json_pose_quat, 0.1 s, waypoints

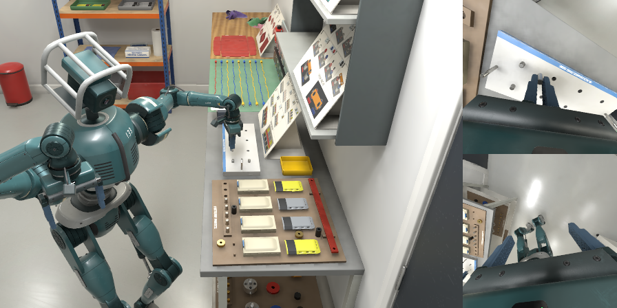R 348 -305 402, 0 1 -100, -30 -96 -1, 110. L 186 558 88, 0 0 -100, -79 62 0, 11. Base. Camera 1092 -704 1094, -48 67 -56, 81 59 1
{"right": {"position": [0.348, -0.305, 0.402], "rotation": [0.003, -0.989, 0.150, -0.001], "gripper": 0.110}, "left": {"position": [0.186, 0.558, 0.088], "rotation": [0.001, 0.436, -0.900, 0.000], "gripper": 0.011}, "base": [0.000, 0.000, 0.000]}

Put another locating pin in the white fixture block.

{"right": {"position": [0.349, -0.305, 0.402], "rotation": [0.001, -0.989, 0.148, -0.002]}, "left": {"position": [0.175, 0.581, 0.082], "rotation": [0.000, 0.439, -0.898, -0.001], "gripper": 0.000}}
